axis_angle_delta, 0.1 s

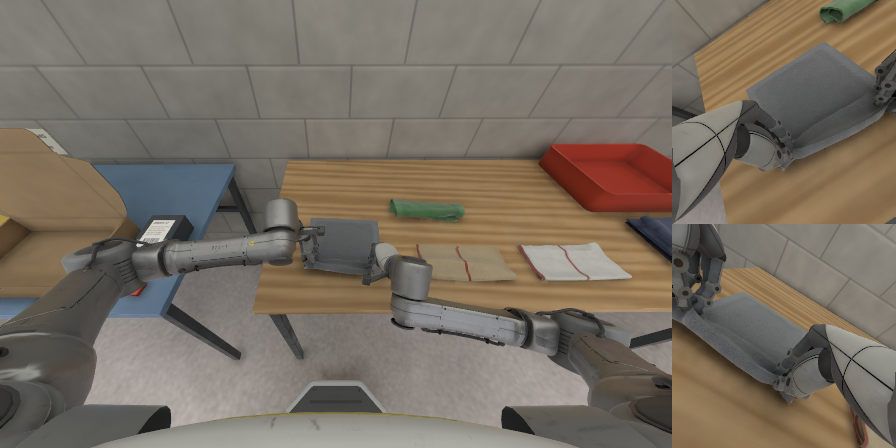R 488 -111 30, 10 14 -99, 99 2 10, 1, tips 17 40 135, 25 56 136, 7 61 136, -11 54 129. L 506 75 49, -34 -12 -93, -94 9 34, 0, tips 19 -50 133, 27 -64 136, 7 -65 134, -11 -55 129. Base. Head 0 49. Camera 133 0 643, 66 0 -75, 0 -100 0

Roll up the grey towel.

right position: 0.2 0.0 0.7; rotation: 0.00 0.99 0.13 7.6; gripper: 0.0; thumb: 0.5 3.9 -2.0; index: -0.5 -2.2 -1.1; middle: -0.1 -1.3 -0.6; ring: 0.0 0.0 0.0
left position: 0.0 0.0 -0.1; thumb: 0.4 -3.0 -1.7; index: -0.5 2.2 -0.9; middle: -0.1 0.5 -0.2; ring: 0.0 0.0 0.0
